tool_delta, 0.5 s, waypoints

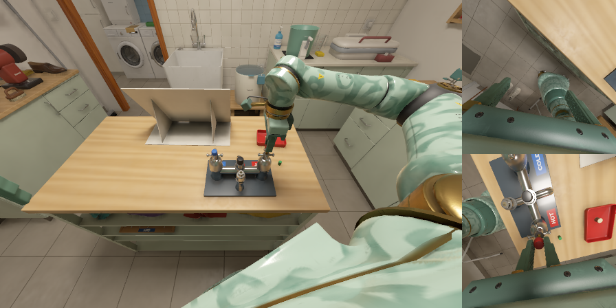R 124 355 354, 0 100 0, 7 0 100, 20. L -430 258 99, 0 100 0, 89 0 45, 110. Base. Head -27 48. Camera 538, 0 75 67, 100 0 0

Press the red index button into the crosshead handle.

R501500507500500501480 L500500500 B500500500 E502500
